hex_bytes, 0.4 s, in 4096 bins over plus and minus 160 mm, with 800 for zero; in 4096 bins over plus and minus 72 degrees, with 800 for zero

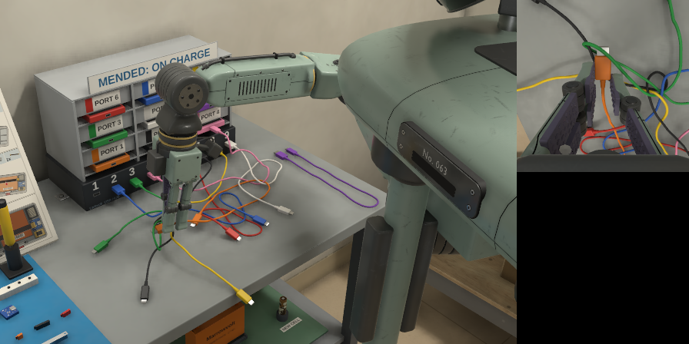R -139 663 928, -11 99 -7, -55 0 84, 16. Base. Camera 737, 1 52 85, 100 -2 0

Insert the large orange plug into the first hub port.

AB59AB80D77B805C06FF6800800800
